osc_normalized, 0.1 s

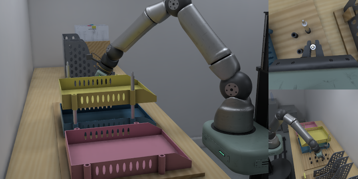R 542 -397 57, 51 -12 -86, -23 -97 0, 12. Camera 683 1134 468, -21 -94 -25, -97 22 -1

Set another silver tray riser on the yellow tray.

[0.000, 0.000, 0.000, 0.000, 0.000, 0.000, 1.00]
